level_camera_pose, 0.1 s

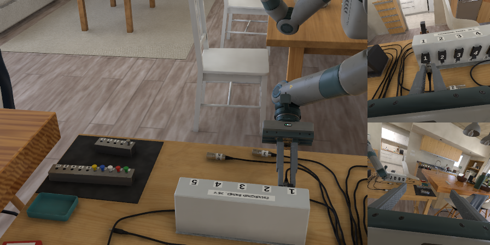R 139 384 1723, -49 7 -87, -87 -14 48, 128. L 232 686 871, -14 49 -86, -99 0 17, 17. Camera 761, -2 50 86, 100 3 0
R535596681451507413413486548128 L558672468486549414401500517017

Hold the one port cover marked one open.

L558675466486550414401502517000
